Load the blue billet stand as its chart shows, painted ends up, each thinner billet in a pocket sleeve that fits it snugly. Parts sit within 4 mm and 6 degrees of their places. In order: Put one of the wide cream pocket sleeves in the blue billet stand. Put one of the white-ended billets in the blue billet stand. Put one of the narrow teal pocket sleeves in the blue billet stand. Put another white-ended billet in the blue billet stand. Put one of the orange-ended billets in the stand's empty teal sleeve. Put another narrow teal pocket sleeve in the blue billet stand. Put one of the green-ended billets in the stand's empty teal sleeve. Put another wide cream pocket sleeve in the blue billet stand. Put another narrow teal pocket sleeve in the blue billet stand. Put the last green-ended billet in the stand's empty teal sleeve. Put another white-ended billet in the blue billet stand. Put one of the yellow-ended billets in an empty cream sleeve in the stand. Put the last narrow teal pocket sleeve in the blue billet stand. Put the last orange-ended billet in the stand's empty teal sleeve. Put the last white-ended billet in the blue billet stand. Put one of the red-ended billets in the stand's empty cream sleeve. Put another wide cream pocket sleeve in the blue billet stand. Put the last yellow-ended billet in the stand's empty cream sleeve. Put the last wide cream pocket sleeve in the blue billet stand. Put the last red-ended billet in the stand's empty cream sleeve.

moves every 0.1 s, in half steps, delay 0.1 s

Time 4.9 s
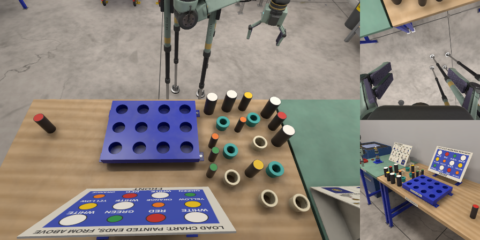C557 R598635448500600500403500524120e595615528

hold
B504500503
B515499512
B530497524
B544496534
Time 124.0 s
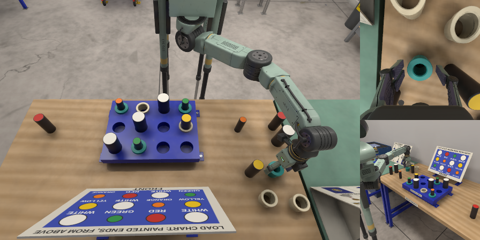C557 R600681313500600500404500471075e580631401

hold
R500500500500500500473
hold
hold
hold
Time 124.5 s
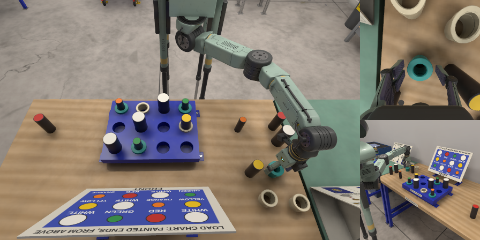C557 R600681313500600500404500471067e580631401

hold
hold
hold
hold
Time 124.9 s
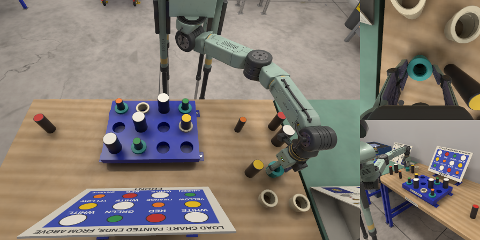C557 R600681313500600500404500471057e580631401

R500496500
R500474500
R500444500
R496416501
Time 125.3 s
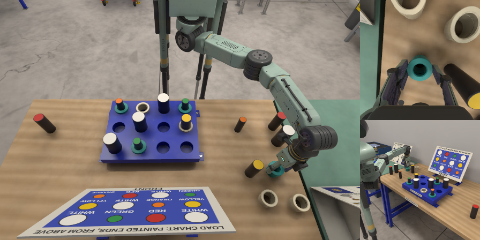C557 R600677313500600500404500471057e579629401

R486402505
R469402511
R450412518e498452516
R430430526e512458530
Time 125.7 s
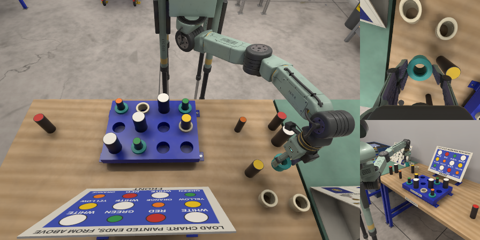C557 R595658315500600499404500471057e577619401

R416446531e519468534
R406464535e522480534
R400472538e519484529
R400484538e515490524
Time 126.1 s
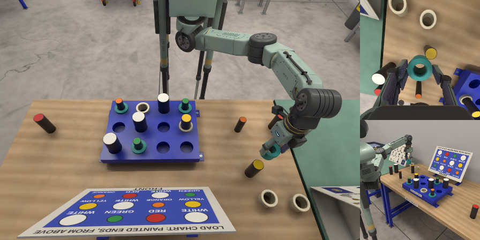C557 R578648321501600499404501471057e582614409

R399488537e510490516
R396490537e504492510
R395490538e499490504
R395492538e496490501
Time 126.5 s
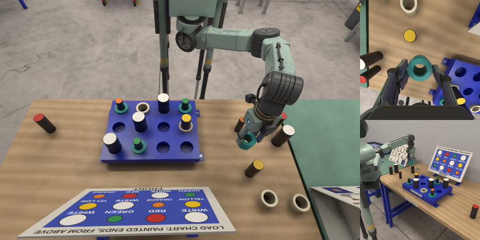C557 R557645329501600499404501471057e583612412

R398492535e492488497
R396492537e487488490
R395490538e483486488
R396490537e479484484
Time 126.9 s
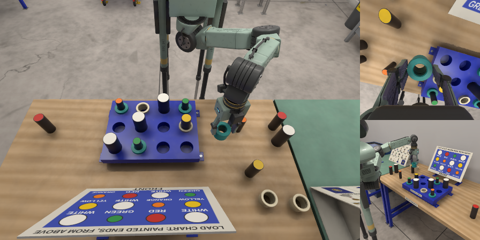C557 R536643337501600499404501471057e581609411

R396490537e473482481
R396492537e471482478
R396496537e468484475
R395504538e466486474
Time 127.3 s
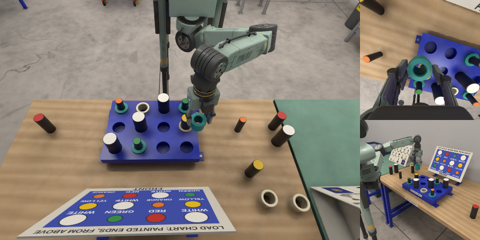C557 R515641345500600500404500471057e575605406

R402514537e465490473
R409532533e468498473
R418550530e472506471
R442568520e485518476
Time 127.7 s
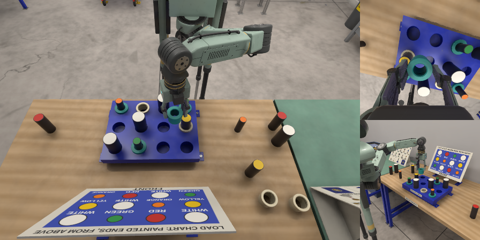C557 R495646352501600500404501471057e568604401

R462578515e493526479
R480572508
R491554503
R500528500
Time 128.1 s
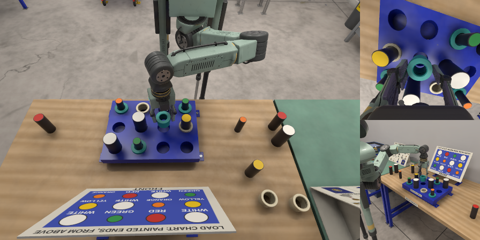C557 R488660355500600500404500471057e567609397

R500510500
hold
hold
R501506499
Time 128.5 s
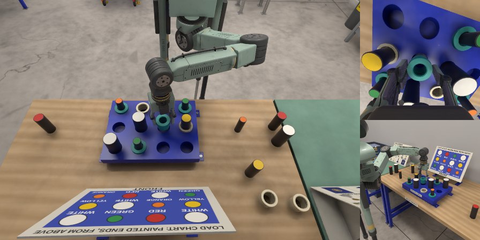C557 R488663355500600500404500471057e567610397

R501512499
R501516499
R500516497
R500516500
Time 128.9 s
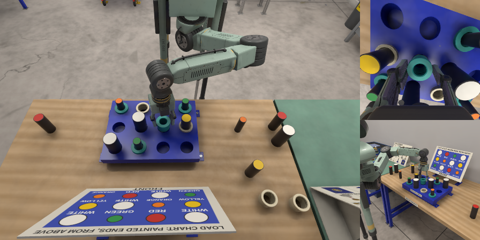C557 R488666355500600500404500471057e568611397

R500518500
R500530500
R500538500e501512496
R500530500
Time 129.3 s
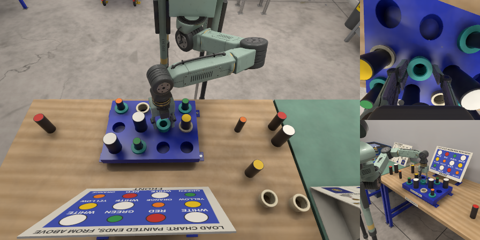C557 R488671355500600500404500471057e568614396

R500516500
hold
hold
R500502500500500500514
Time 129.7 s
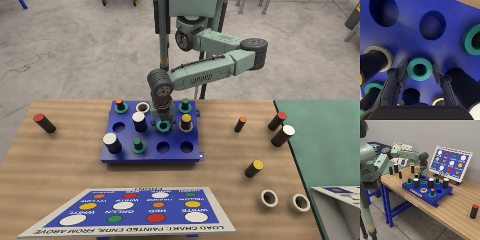C557 R488673355500600500404500471057e568614396

hold
R500498500
R500492500
R500472500
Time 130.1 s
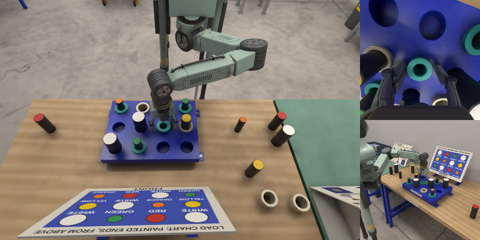C557 R488673355500600500404500471071e568614396

R501448499
R508422500e494464514
R517408503e498458521
R538412505e514466531
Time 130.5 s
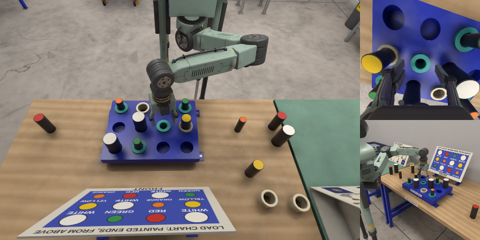C557 R489659355500600499404500471071e568608399

R561432505e529480539
R585462507e549498547
R600480509e559508555
R610498510e564518560
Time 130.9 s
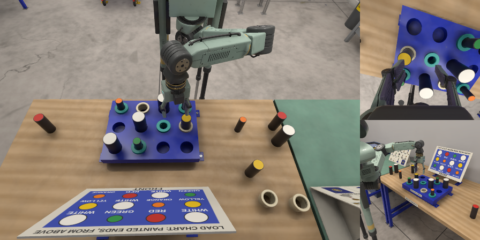C557 R505648356500600499404500471071e577606408

R610510510e560524562
R607520510e556530560
R610522510e551532562
R607522510e546532559
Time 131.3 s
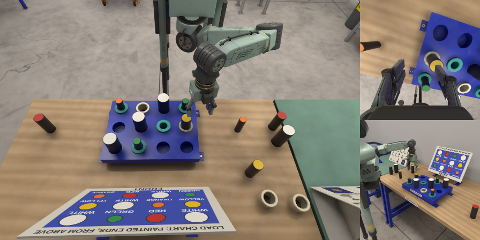C557 R528651358499600499404499471071e590612421

R610524510501502499500e541530560
R609524509e534522561
R609524509e526500570
R607522510e522496568
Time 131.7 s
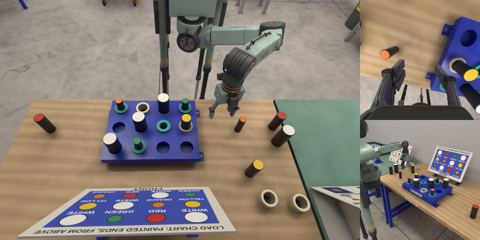C557 R550656360499600500404499472071e597617435

R606522512e520508558
R592520509e518518544
R572516505
R542508503
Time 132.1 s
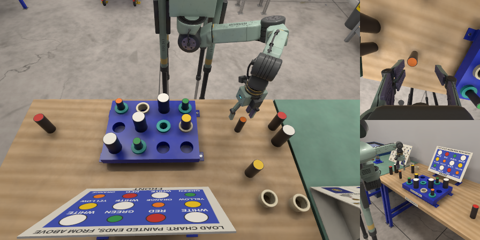C557 R570660362499600500404500472071e601619444

hold
hold
hold
hold
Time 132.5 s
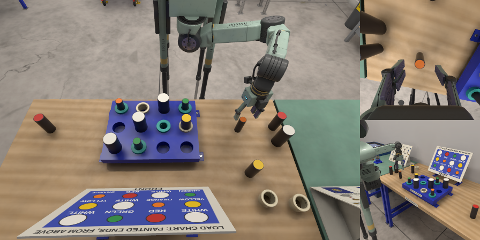C557 R571661362500600500404500472071e601620445

R501518499500500500475
R501536499
R501552499
R500552500e506522503
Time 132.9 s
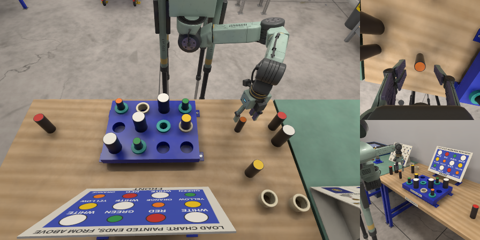C557 R572667362500600500404500472059e602623445

R500546500
R500532500
R500516500
hold
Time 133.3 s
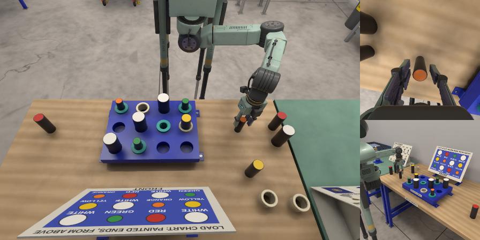C557 R572674362500600500404500472046e603626445

R500500500
hold
R500500500500500500473
hold
hold
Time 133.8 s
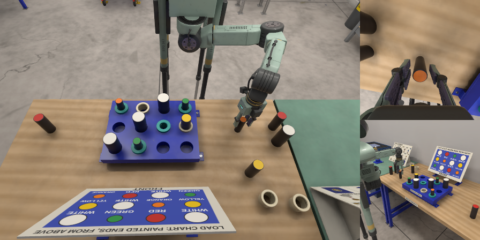C557 R572674362500600500404500472039e603627445

hold
hold
hold
hold
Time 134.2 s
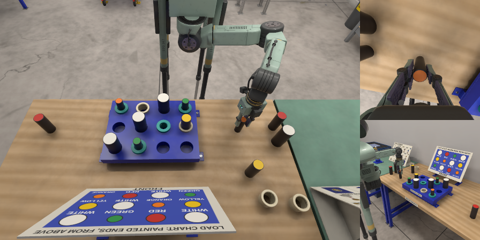C557 R572674362500600500404500472029e603626445

hold
R500496500
R500472500
R499442501
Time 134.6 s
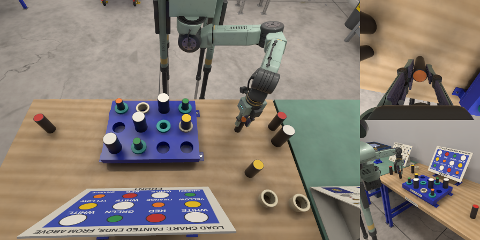C557 R572673362500600500404500472029e603626445

R489410500e487452493
R476396498e482442487
R453398495499498499500e476440476
R432414493e474448467
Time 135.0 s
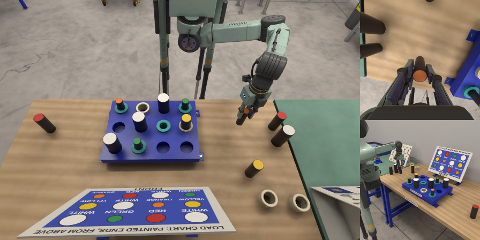C557 R567653361500600500404500471029e599615443

R414432492500498500500e471454459
R403446491501498501500e467456454
R397460491500496500500e465460453
R394470491500496500500e464464451
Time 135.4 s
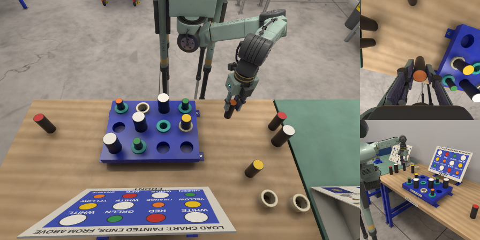C557 R547642360500600500405500469029e593606434

R391474491500496500500e461466448
R390478490500496500500
R387480490499496501500e457494430
R387482490499496501500
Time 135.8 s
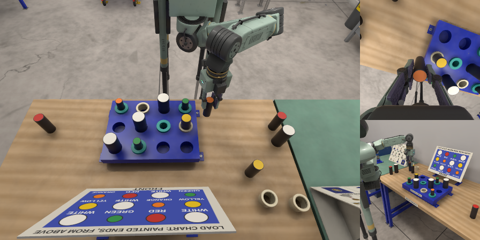C557 R525638358501600500406501467029e584601421

R388486491500496503500
R388492491500496500500e442494431
R394508491e445512428
R400526491500498500500
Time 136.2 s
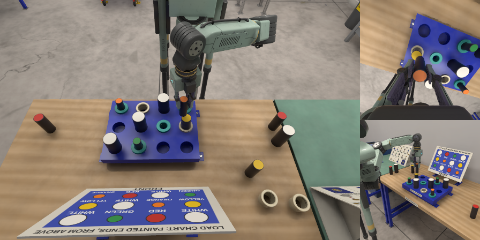C557 R502637356501600500407501464029e572601407

R418550493
R439562495500498503500
R467562498
R487550498e503518492
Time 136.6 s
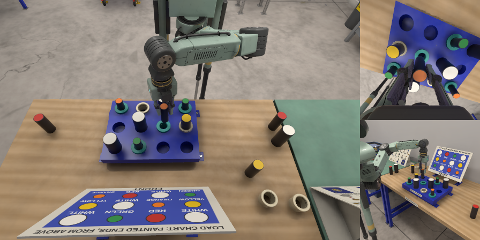C557 R488649355500600500407500463029e566605398

R497528500
hold
R501498501
hold
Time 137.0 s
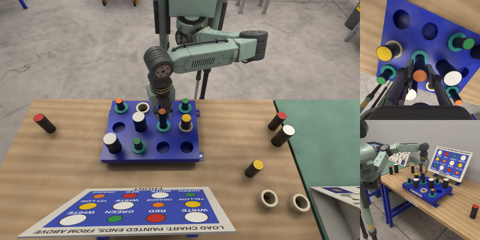C557 R488653355500600500407500463029e566606398

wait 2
R500502500499500499500
R499506499
R499510499
R500512500
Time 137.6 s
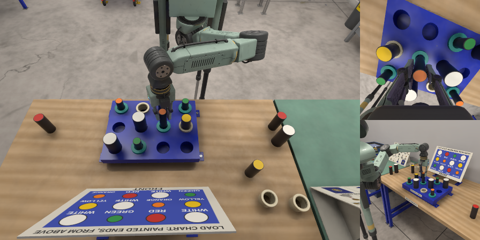C557 R488654355500600499407500463029e566607398

R500514500
R500516500
R499522501
R500530503
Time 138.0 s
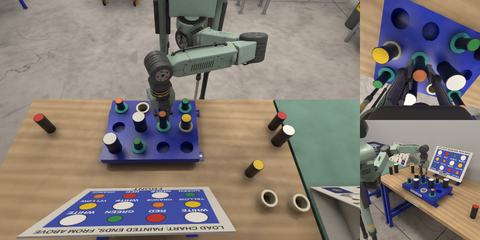C557 R488658355500600499407500463029e567609397

R501536501
R501534499e504510499
R500524500
R500512500
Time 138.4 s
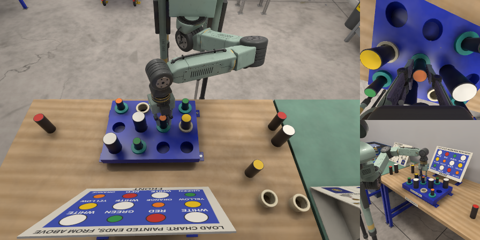C557 R488666355500600500407500463029e568612397

hold
hold
R500500500500500500537
hold
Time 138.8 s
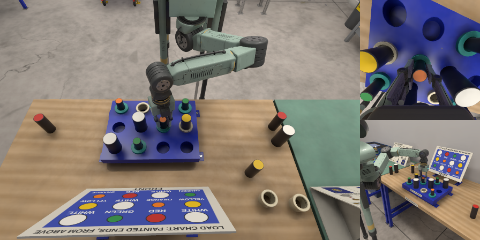C557 R488667355500600500407500463029e568612396

R500498500
R500492500
R500472500
R501450501
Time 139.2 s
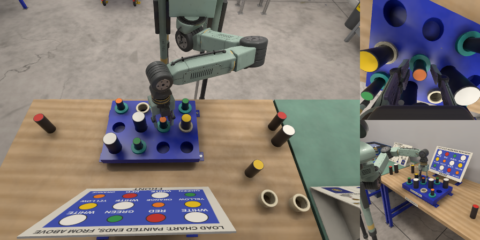C557 R488664355500600499407500463059e568611397

R511438500
R528438498e510474521
R561452497500504500500e531484534
R589468497500506500500e550498546
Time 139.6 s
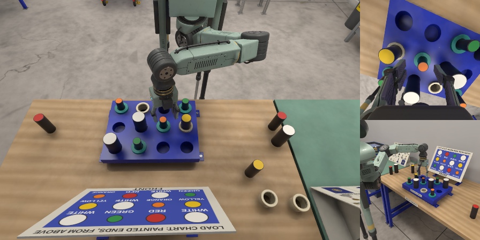C557 R494652354500600499407500464066e570607401

R605484496500506500500e559514549
R613494493500506500500e559520552
R613502493501508499500e556524552
R610504493501510499500e549524550
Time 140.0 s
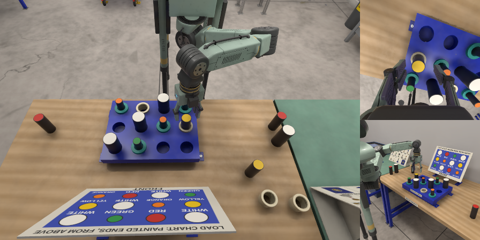C557 R516650353500600499405500469066e583611412

R610506493501510499500e544524549
R616506493500510500500e542526549
R612506495500510500500e536524546
R613508493500512497500e529504553
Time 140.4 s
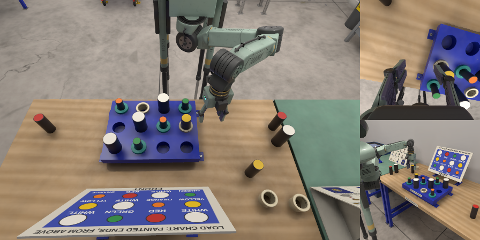C557 R540652352499600500403499476066e592616422

R610508493500512497500e520490550
R613506493500510497500e519496546
R612506495500510500500e518510536
R610508493500510500500e517516529
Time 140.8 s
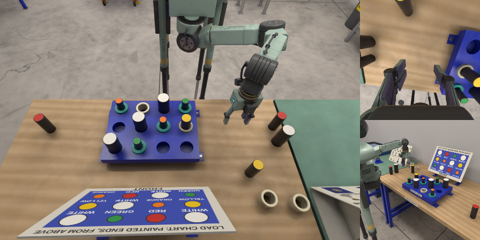C557 R563653350500600500401500484066e596616431

R612508495500510500500e512510524
R613506493500510497500e505488526
R612506495500510497500e501486518
R613504493499510499500e501494507
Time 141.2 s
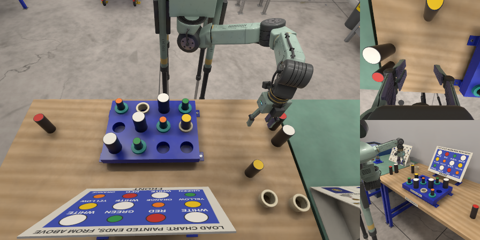C557 R586654349500600500400500491066e597616436

R613506493499508499500
R608506493499506499500
R592506494500504497500
R572506494500504497500
